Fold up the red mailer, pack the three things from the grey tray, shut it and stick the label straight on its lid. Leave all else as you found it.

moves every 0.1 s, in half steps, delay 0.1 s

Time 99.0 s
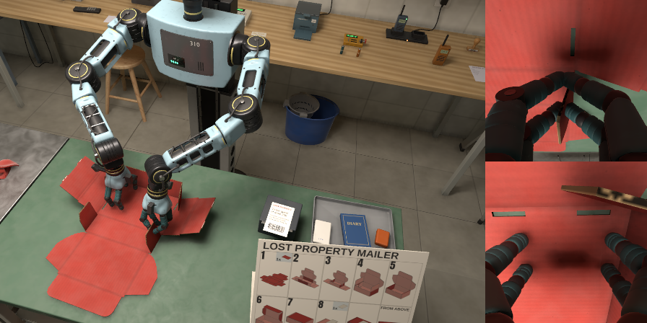C547 R411761448500600499532501595075t519455631i519546630m481547631r481454631e377689514 L446754412490596476595502468000t519503630i519493631m481493631r481505629e513679466

hold
Rm500498501
hold
hold
R503526501t500499500 L500500504497498486500
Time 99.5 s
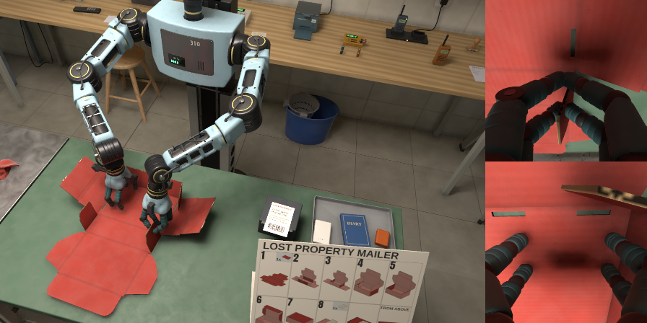C547 R411761448500600500532500595075t519455631i519546630m481547631r481455631e378689514 L446754412490596475595502468000t519503630i519493631m481493631r481505629e513679466

R503528501t500499501i500499502r500500501 L500498509493494476500e462484505
L505496518496494484500
Rt499498501m500497502 L513494523500496500500
Ri500498501 L518496529504498507500
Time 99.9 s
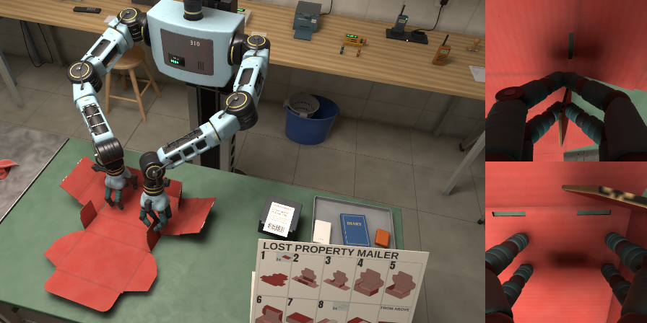C547 R411761448500600500532500595075t519455631i519546631m481547631r481455631e378689514 L447753414499596473595493470000t519503630i519493631m481493631r481505629e509678466

Ri500498501m500496501 L518498531507496505500
Rr500499500 L510502538508492498500
Rt500497500i500497501m500494501r500499500 L501504538508488493500
Ri500496501 L495508540506480490500
